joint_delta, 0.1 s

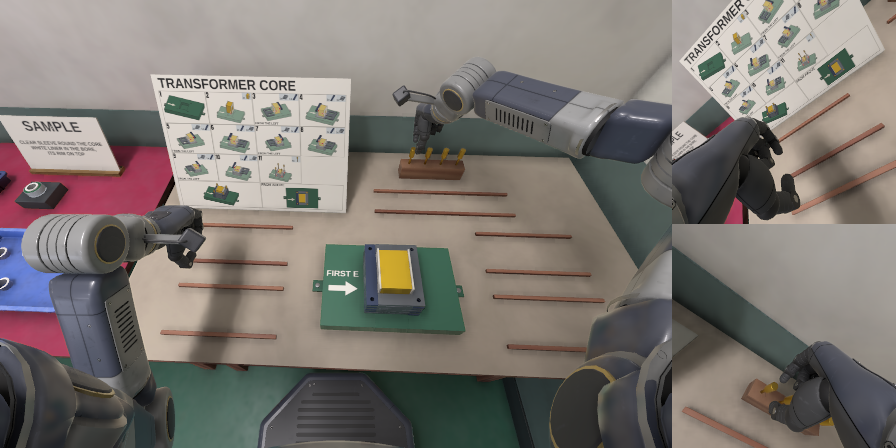R joints 33 96 -105 66 78 -49 45, 675 -204 124, -1 3 -100, 100 -5 -2, 16, tips 15 25 124, 15 68 125, 6 44 74, -10 40 66, -21 39 59. L joints 69 19 -52 133 23 -105 1, 382 269 114, 0 1 -100, -100 0 0, 16, tips 17 -25 106, 17 -69 107, 6 -43 74, -10 -40 66, -21 -39 60. Torso joints 521. Base. Head 0 55. Camera 106 0 591, 57 0 -82, 0 -100 0

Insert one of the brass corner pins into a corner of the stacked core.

R480489503461503500478501t500500500i500500500m500500500r500500500l500500500 L500500500500500500500501t500500500i500500500m500500500r500500500l500500500 B500500500
